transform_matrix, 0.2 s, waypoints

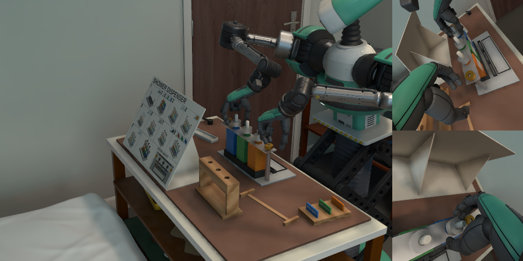R 431 -111 975, 0 0 -100, 70 -72 0, 43, tips 15 18 124, 24 75 125, 7 76 125, -10 40 65, -21 39 58. L 449 138 1000, -1 0 -100, -18 98 0, 42, tips 15 -18 124, 24 -75 125, 7 -75 125, -10 -40 66, -22 -39 59. Base. Camera 1270 1227 1627, -42 -82 -40, -89 46 -1
right matrix: 0.716 0.698 0.001 0.431 0.698 -0.716 0.003 -0.111 0.003 -0.001 -1.000 0.975; gripper: 0.043; thumb: 0.015 0.018 0.124; index: 0.024 0.075 0.125; middle: 0.007 0.076 0.125; ring: -0.010 0.040 0.065; little: -0.021 0.039 0.058
left matrix: -0.984 -0.176 -0.007 0.449 -0.176 0.984 -0.001 0.138 0.007 0.000 -1.000 1.000; gripper: 0.042; thumb: 0.015 -0.018 0.124; index: 0.024 -0.075 0.125; middle: 0.007 -0.075 0.125; ring: -0.010 -0.040 0.066; little: -0.022 -0.039 0.059
base: 0.000 0.000 0.000

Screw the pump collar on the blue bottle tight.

right matrix: 0.439 0.899 -0.002 0.431 0.899 -0.439 0.002 -0.113 0.001 -0.002 -1.000 0.976; thumb: 0.015 0.017 0.124; index: 0.024 0.076 0.125; little: -0.021 0.039 0.060
left matrix: -0.984 -0.176 -0.006 0.449 -0.176 0.984 -0.001 0.137 0.006 0.000 -1.000 1.001; ring: -0.010 -0.040 0.065; little: -0.021 -0.039 0.059
